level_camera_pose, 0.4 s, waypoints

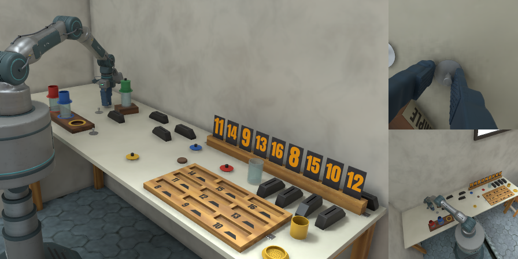R -473 718 2161, 0 100 0, 25 0 97, 28. Base. Camera 740, 1 37 93, 100 -3 0
R382680790500600500525500597028 B500500500

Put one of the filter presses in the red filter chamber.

R382680790500600500525500597009
